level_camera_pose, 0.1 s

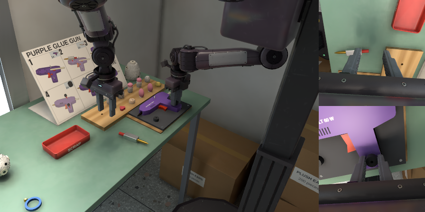R 112 653 1038, 1 100 0, 68 0 73, 22. L -145 562 814, 0 100 0, -82 0 57, 42. Base. Camera 705, 3 55 84, 100 -6 0
R528663510501600500568500573022 L464640453500600500418500557042 B500500500

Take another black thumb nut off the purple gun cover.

R528663510501600500551500586012 L464640454
